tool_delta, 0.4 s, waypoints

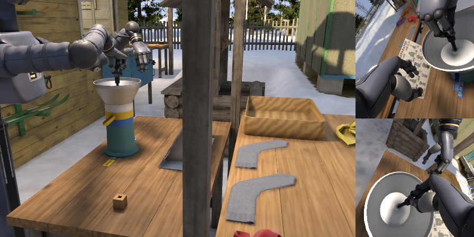R -285 233 1451, 1 100 3, 51 -4 86, 0, tips 15 44 123, 24 50 125, 6 49 124, -10 43 56, -22 42 51. L -186 227 1589, 5 100 3, -48 0 88, 34, tips 15 -22 124, 23 -72 126, 6 -71 125, -10 -40 66, -21 -40 59. Base. Camera 614, 0 29 96, 100 1 0

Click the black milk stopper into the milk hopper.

R498504502t502511496i498493497m499494498r500500500l500500500 L495499502500500500501t500500500m500500500r500500500l500500500 B500500500
